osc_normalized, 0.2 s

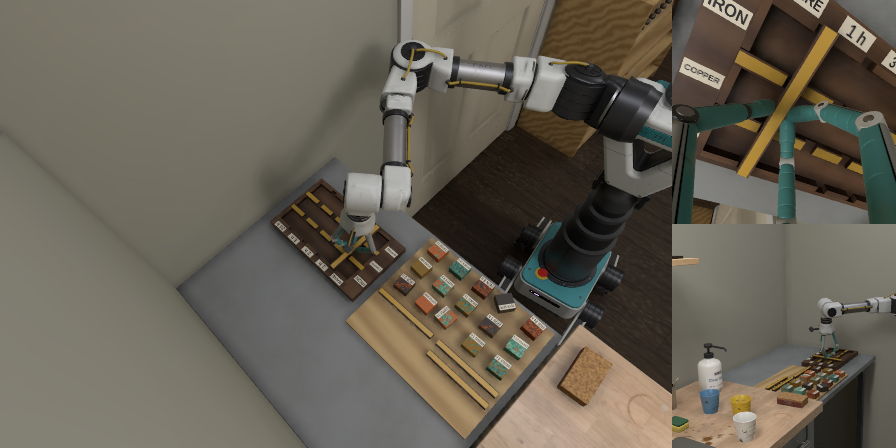R 568 -490 39, 1 -15 -99, -16 -98 15, 8, tips 0 -16 199, 4 7 197, -4 7 197. Base. Camera 965 -90 1145, -33 -37 -87, -61 79 -11

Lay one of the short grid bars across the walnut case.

[-0.001, -0.002, -0.016, 0.000, 0.000, 0.000, 1.00, 0.000, 0.000, 0.000, 0.000, 0.000, 0.000, 0.000, 0.000, 0.000, 0.000, 0.000, 0.000]
